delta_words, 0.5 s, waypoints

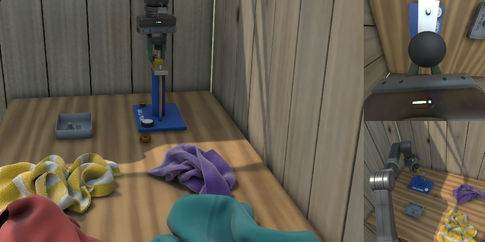R -71 387 1522, 0 100 0, -95 0 -32, 27. Base. Camera 575, 1 37 93, 100 -2 0

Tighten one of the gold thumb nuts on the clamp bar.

R right 1 away 1 cw 8 close 8 B500500500
